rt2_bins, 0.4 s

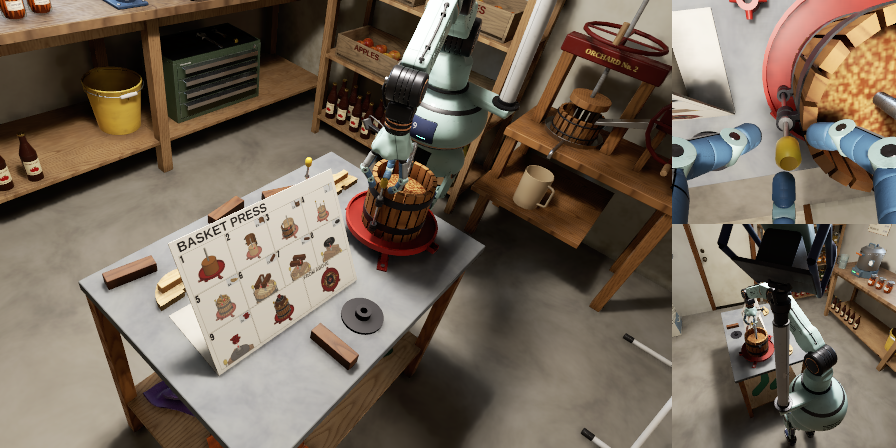R 598 207 980, -3 1 -100, -77 63 3, 38, tips 0 -27 146, 24 13 146, -24 13 146. Base. Camera 1420 648 1634, -62 -42 -66, -66 74 15

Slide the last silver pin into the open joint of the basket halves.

0 128 128 135 128 128 128 186 128 128 128 128 128 128 128 128 128 128 128 128
